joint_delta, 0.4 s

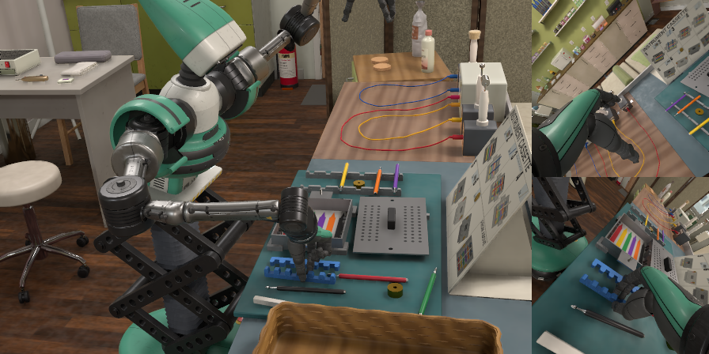R joints 93 72 -76 84 120 -89 -83, 502 -355 32, 0 -4 -100, -10 99 -4, 8, tips 15 35 125, 24 58 125, 6 57 126, -10 40 66, -21 40 59. L joints 139 55 -67 91 89 -111 35, 480 280 410, 0 0 -100, -100 0 0, 96, tips 15 12 123, 21 -106 124, 4 -106 125, -13 -107 122, -28 -104 102. Torso joints 149. Base. Camera 893 -1366 765, -37 82 -43, 92 38 -8

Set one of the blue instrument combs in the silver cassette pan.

R507500505501500491507492t502515495i499494498m499492496r500500497l500500497 L500501500500500500500500 B500500500
